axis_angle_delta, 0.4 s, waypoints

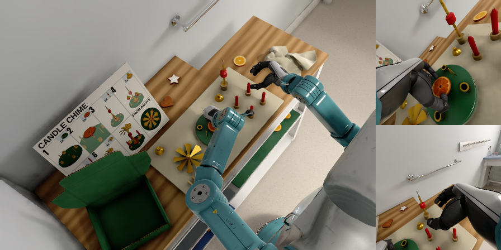R 525 -221 1045, 62 45 -64, 59 -81 0, 44, tips 15 17 124, 24 76 125, 6 76 125. L 557 -50 901, 0 0 -100, -100 8 0, 29, tips 15 -15 113, 16 -75 113, 6 -44 63. Base. Camera 117 328 2027, 40 -24 -88, -69 -72 -12

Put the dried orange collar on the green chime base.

right position: 0.0 0.0 0.0; gripper: 4.5; thumb: 0.0 -0.1 0.0; index: 0.0 0.0 0.0; middle: 0.0 0.0 0.0
left position: 0.0 0.0 -1.1; gripper: 1.5; thumb: 0.1 -2.0 -0.6; index: 0.3 1.8 -0.8; middle: 0.0 -0.1 -0.1
base: 0.0 0.0 0.0
